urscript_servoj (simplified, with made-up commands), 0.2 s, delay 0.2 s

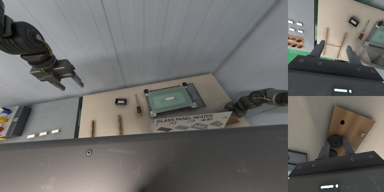R joints 68 75 -122 77 -36 5 -32, 325 -653 877, 0 0 -100, -78 -63 0, 41. L joints 132 47 -119 136 -72 22 4, 389 303 1248, 0 0 -100, 16 -99 0, 70. Torso joints 922. Base. Camera 116 -4 1601, 49 -3 -87, -6 -100 0
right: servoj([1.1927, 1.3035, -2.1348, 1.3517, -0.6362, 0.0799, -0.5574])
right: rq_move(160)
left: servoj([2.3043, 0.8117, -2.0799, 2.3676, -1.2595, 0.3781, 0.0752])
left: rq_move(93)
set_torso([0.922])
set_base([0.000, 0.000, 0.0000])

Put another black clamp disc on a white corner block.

right: servoj([1.2852, 1.3674, -2.1008, 1.4547, -0.7558, 0.0286, -0.5607])
right: rq_move(183)
left: servoj([2.3043, 0.8124, -2.0802, 2.3673, -1.2596, 0.3780, 0.0742])
set_base([0.000, 0.000, 0.0001])
